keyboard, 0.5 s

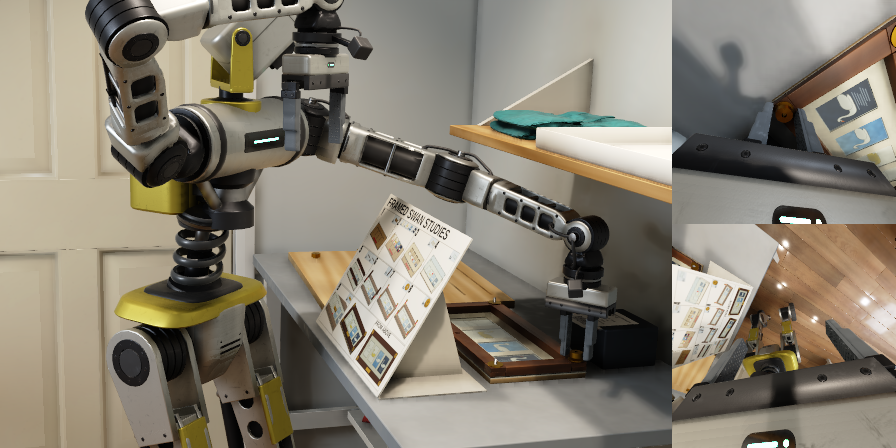R -26 166 1421, 0 100 0, -50 0 -87, 110. L 437 554 1650, 0 100 0, -82 0 58, 31. Base. Camera 600, 1 20 98, 100 -3 0

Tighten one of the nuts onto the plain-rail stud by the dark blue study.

L> q56
